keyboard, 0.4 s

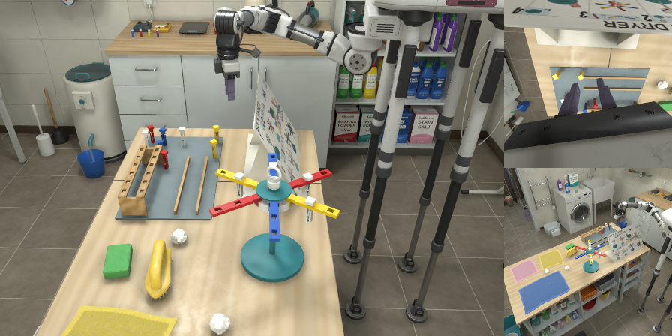R -75 607 1303, 0 100 0, 22 0 -97, 33. Base. Camera 1741, 0 57 82, 100 1 0

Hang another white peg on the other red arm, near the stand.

> a72 f51 w46 e3
